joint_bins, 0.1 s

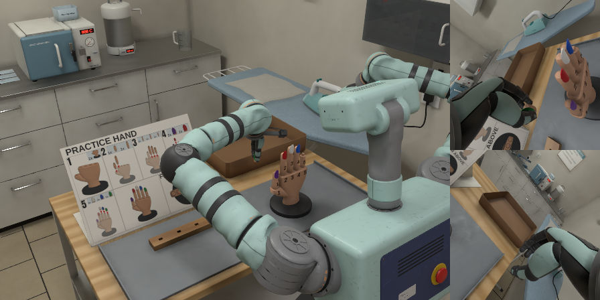R joints 113 100 -84 105 118 -78 49, 519 -368 270, 0 0 -100, 100 9 0, 28, tips 12 19 105, 18 60 105, 3 59 105. L joints 113 43 -79 94 102 -74 69, 542 -35 208, -1 0 -100, -84 54 1, 11, tips 13 -28 104, 18 -51 105, 3 -52 105. Torso joints 203. Base. Camera -397 649 881, 75 -45 -49, -53 -85 -3

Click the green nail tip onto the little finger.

128 128 128 128 128 128 128 89 128 128 128 128 128 128 128 128 128 142 110 123 109 139 114 152 0 128 128 128 128 128 128 128 128 128 128 128 128 128
